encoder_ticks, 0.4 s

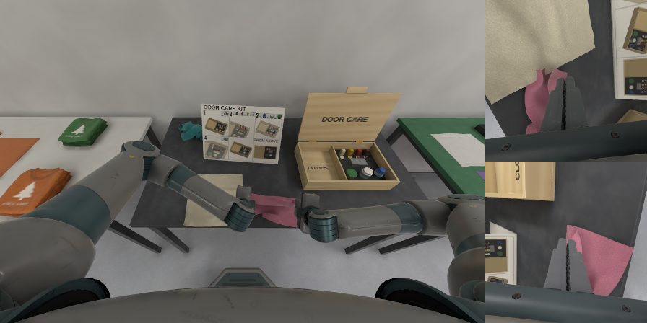R joints 46 51 -101 137 -1 -90 12, 442 -237 86, 62 -6 -78, -78 9 -62, 2. L joints 64 13 -116 123 16 -96 24, 470 -9 88, 62 -6 -78, 78 -9 62, 2. Torso joints 853. Base. Head 0 52. Camera 130 -2 772, 61 0 -79, 0 -100 0
2569,2625,900,3612,2041,1025,2183,2,2775,2195,731,3444,2226,951,2323,2,853,0,0,2048,2048,2639

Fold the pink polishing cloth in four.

2448,2587,833,3547,1747,974,2251,5,2696,2160,612,3406,2000,872,2387,1,853,0,0,2048,2048,2639
